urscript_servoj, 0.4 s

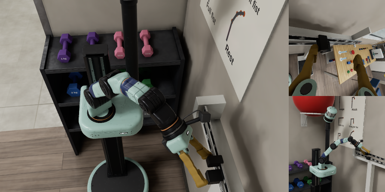R joints -33 29 42 10 58 136, 448 294 1368, 57 55 -61, 82 -39 42, 100. Torso joints 873. Camera 736 111 2033, -63 6 -77, 10 100 0
servoj([-0.5772, 0.5049, 0.7282, 0.1820, 1.0101, 2.3694])
rq_move(0)
set_torso([0.873])

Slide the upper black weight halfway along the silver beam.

servoj([-0.5612, 0.5665, 0.6692, 0.1581, 0.9474, 2.3857])
